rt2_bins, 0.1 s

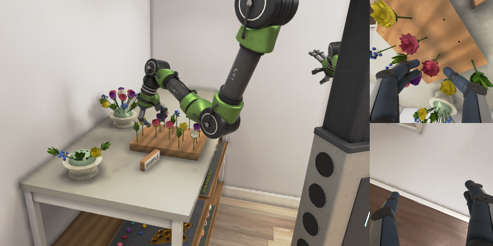R 536 -380 1162, 94 -25 -22, 29 31 90, 126, tips 0 -75 146, 12 74 147, -12 74 147. L 543 399 965, 26 -30 -92, -15 93 -34, 46, tips 0 32 146, 12 -31 147, -12 -31 147. Base. Camera -649 676 1471, 87 -30 -39, -31 -95 3

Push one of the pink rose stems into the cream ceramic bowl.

0 128 128 128 128 128 128 0 128 128 128 128 128 128 128 128 128 128 128 128 128 128 128 164 128 126 128 128 131 128 128 130 128 128 128 128
